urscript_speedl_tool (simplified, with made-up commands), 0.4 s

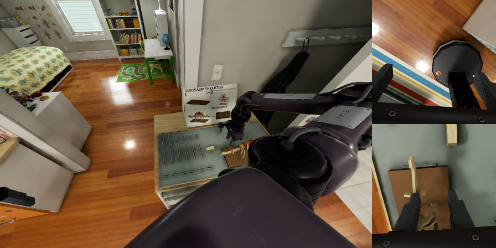R 259 609 415, 0 100 -1, -18 1 98, 36. L -448 367 25, 0 100 0, 77 0 64, 110. Base. Head -40 48. Camera 1587, 0 75 67, 100 0 0

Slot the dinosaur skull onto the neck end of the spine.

right: speedl(in_tool([0.147, 0.084, 0.150, 0.00, 0.01, 0.00]), a=5)
right: rq_move(171)
left: speedl(in_tool([-0.001, -0.001, 0.000, 0.00, 0.00, 0.00]), a=5)
left: rq_move(0)
set_base([0.000, 0.000, 0.000])
set_head([0.00, 0.00])
